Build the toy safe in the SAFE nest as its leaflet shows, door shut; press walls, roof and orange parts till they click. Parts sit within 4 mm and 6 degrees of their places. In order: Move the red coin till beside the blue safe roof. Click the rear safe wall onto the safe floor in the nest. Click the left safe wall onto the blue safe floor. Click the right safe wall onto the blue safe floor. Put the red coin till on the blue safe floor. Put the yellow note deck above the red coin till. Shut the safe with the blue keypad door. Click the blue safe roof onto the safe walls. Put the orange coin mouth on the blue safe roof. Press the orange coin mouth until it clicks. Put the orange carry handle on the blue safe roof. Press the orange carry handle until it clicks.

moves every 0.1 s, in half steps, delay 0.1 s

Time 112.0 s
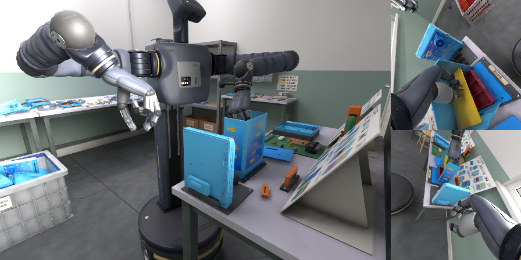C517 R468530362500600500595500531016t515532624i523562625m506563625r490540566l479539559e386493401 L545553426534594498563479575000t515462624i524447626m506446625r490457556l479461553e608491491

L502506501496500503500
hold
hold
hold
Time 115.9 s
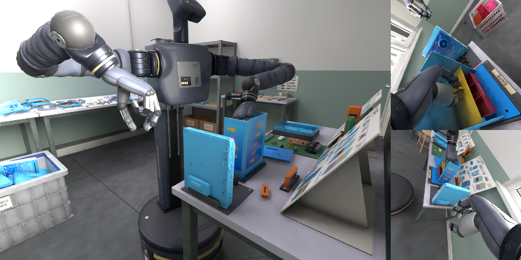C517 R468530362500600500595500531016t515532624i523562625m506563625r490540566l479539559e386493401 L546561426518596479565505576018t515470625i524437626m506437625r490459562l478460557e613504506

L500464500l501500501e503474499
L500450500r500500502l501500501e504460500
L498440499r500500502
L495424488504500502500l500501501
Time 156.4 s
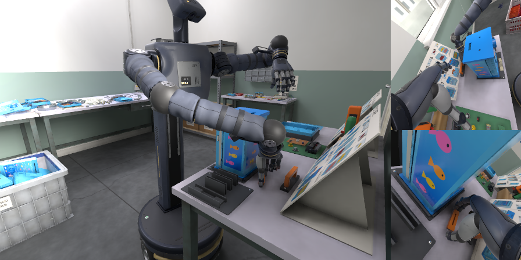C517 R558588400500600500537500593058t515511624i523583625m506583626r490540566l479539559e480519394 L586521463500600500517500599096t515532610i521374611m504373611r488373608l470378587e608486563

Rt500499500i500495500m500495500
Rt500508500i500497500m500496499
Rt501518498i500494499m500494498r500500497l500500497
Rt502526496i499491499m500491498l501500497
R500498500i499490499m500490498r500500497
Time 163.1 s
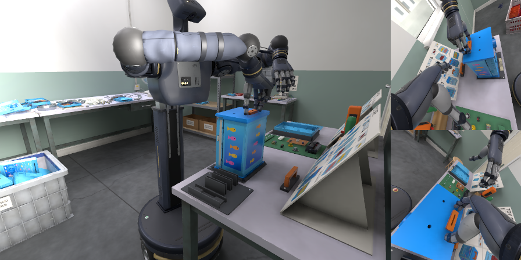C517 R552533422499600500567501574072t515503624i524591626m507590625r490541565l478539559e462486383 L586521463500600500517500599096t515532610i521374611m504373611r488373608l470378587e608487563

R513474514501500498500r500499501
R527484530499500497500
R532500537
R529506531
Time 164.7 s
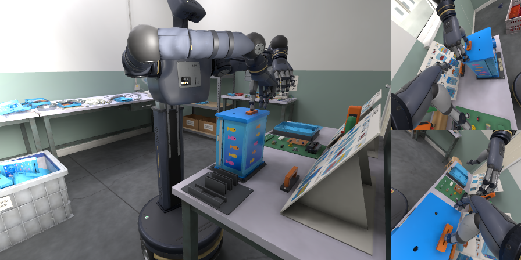C517 R559531430500600499567501574073t515502624i524591626m507590625r490540566l478539560e470483386 L586521463500600500517500599096t515532610i521374611m504373611r488373608l470378587e608486563

R497520496
R497506496t501503501
R497492496
R497488496t501503501
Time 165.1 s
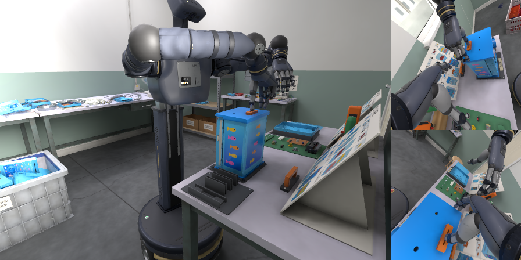C517 R559531430499600498567502574073t515503624i524591626m507590625r490540566l478539560e470483386 L586521463500600500517500599096t515532610i521374611m504373611r488373608l470378587e608487563

Rt500501500
Rt500499500
hold
hold
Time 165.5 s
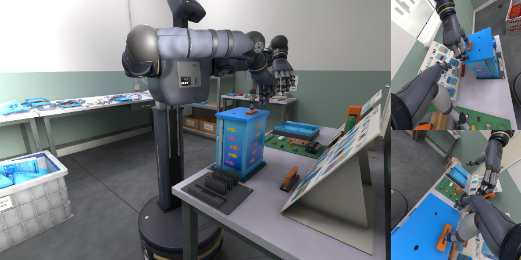C517 R559530430500600500567500574071t515504625i524591626m507590625r490540566l478539560e469484386 L586521463500600500517500599096t515532610i521374611m504373611r488373608l470378587e608486563

hold
hold
Lt500498501i500502502m500501501r499502500
Lt501493506i501508507m500506505r499524507l501507507
Lt501487510i502513510m501513510r500564499l503537519
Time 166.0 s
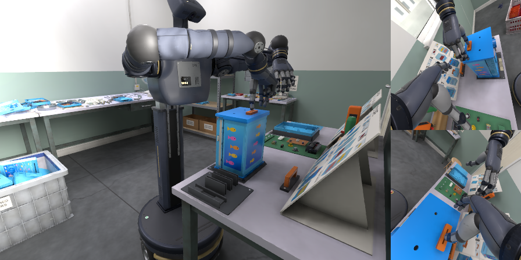C517 R559530430500600500567500574072t515504625i524591626m507590625r490540566l478539560e469484386 L586521463500600500517500599096t515532611i521375611m504373612r488374609l470378587e608486563

Lt500484510i502517510m502517511r502576472l507572504
Lt500487506m502514508r503554455l508571468
Lt499493503m501508504r502521466l505539457
Li500502501r501504486l502509473
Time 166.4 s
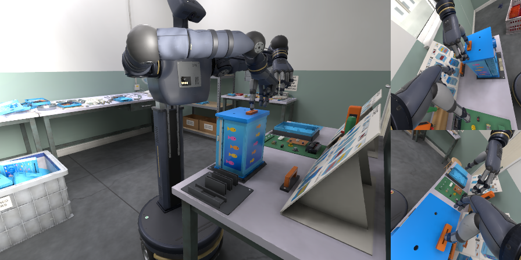C517 R559530430500600500567500574072t515504625i524591626m507590625r490540566l478539560e469484386 L586521463500600500517500599096t515515622i524392623m506391624r489456585l477453590e608486563

hold
R500498500t500501500i500498500m500496500 L499502497500498500500t500494502i500508502m500505501r500500495l500500495
R498484499t500509500i500490500m500488500 L500514482500492500500t500486501i500517501m500512500l500499496
R495470497500502500500m500488500 L501530464503484499500t500487501i500515501m500512500
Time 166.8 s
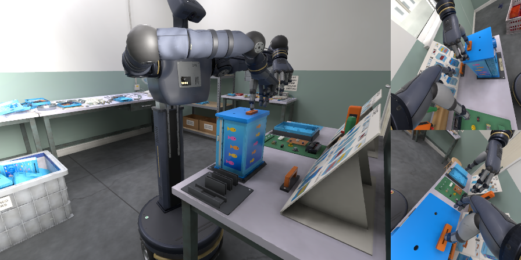C517 R559530430500600500567500574071t515504625i524590626m507589626r490540566l478539560e469484386 L586521463500600500516500599096t515511623i524396625m506395625r490460570l479462562e608486563

R479476489500508500500t500509500i500490500m500488500e472478494 L502548440507474499500t500489500i500511500m500511500
R458488477500514500500t500508500i500489500e446480487 L505560423507466499500t500489500i500512500m500512500e525456411
R431494463500524500500t500509500i500489500m500494500e413482481 L502566415507464499500t500489500i500511500m500512500
R413494454500530500500t500509499i500493499m500495499e392488481 L498568415507464499500t500490500i500511500m500512500
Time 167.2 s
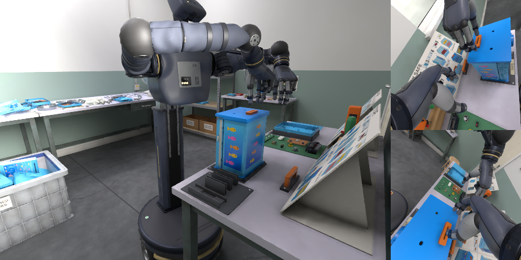C517 R555525428500600500571500570045t515515625i524576626m507574626r490540566l478539560e464480385 L587531452500600504499496600066t515495625i524416626m506411626r490460567l479461559e612480550

R405490452500532500500t500505499i500496499m500495499l501500499e380486488 L492570417507464499500t500490500i500512500m500512500
R405490452500534500500t501518495i499490497m499489496r500500498l501501498 L492570417504462500500t500490500i500505500m500512500
R408488451502534501500t500503500i500499500m500499500r499500500l501500500 L490568416504462500500t500490500i500506500m500506500
R408488451502534501500t501513497i499494499m500495499r500500499l500500499 L489568415506462501500t500497500i500503500m500505500
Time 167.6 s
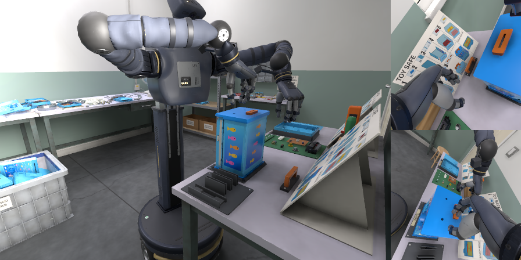C517 R533524416501600499587500549018t516531622i523564624m506564623r490540565l479539559e433478382 L586547432497599510470490595036t515480625i524429626m506429626r490460567l479461559e614476517

R406490450500536500500t499493502i501505501m500505502r500500501l500500501e383498524 L487566414505462503500t500496500
R405492452499536502500r500500501 L487564414505464503500t501496499i500503499m500503499r500500499
R407494453499536502500 L489560415505464503500t501485496i499507498m500507497r500500497l500500498
R411498455501534503500i500502501 L494558418505462503500t500499500i500499500m500501500r500500499l501500500
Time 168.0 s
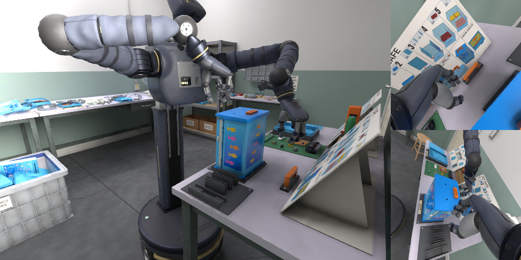C517 R516522407501600500596499527025t515528624i524567625m506567625r490540566l479539559e414478386 L583559416492599513449485584027t515475624i524433625m506432625r490460566l479461559e610480498

R428498462502526501500m500501500 L499550429504466502500i500497501m500498501r500500501l500500501e459532419
R449498473500520500500 L500540445503470504500e463524437
R473500488 L504532463501478503500e474522459
R492500498 L503524477500488500500
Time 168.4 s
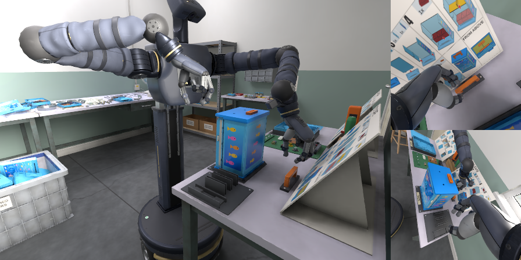C517 R500521399501600500600499507030t515525624i524569626m506569625r490540566l479539560e397483394 L582570401486598514430480569025t515473624i523433625m506433625r490460566l478461559e602487480

R502500501499500502500 L504514488
hold
hold
hold
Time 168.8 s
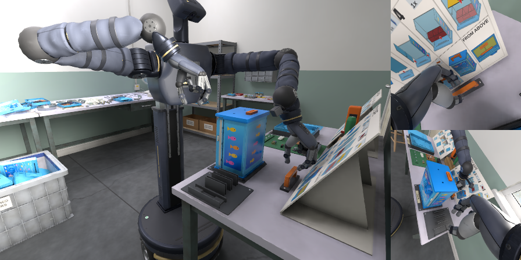C517 R499521398500600499600500506030t515524624i524569626m506569625r490540566l479539560e396483395 L583574397485598514427479565026t515474624i523433626m506433625r490460566l478461560e599490477

hold
hold
L499518502
L499534502
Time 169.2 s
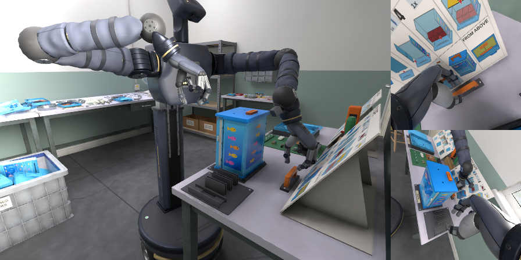C517 R499521398500600499600500506030t515524624i524569626m506569625r490540566l479539560e396483395 L583575398485598514427480565026t515474624i523433626m506433625r490460566l478461560e599490477

L499538502
L500526500
L499516502
hold
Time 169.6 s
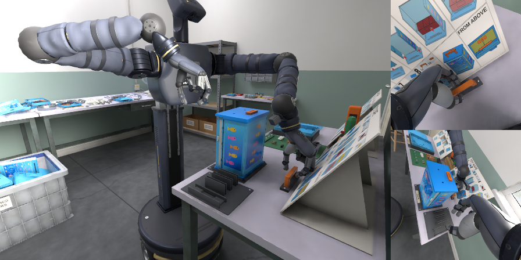C517 R499521398500600499600500506030t515524624i524569626m506569625r490540566l479539560e396483395 L583581398485598514427480565026t515474624i523433626m506433625r490460566l478461560e599494476

hold
hold
Lt500494500i500506500m500505500
hold
Lt500495500i500506500m500505500
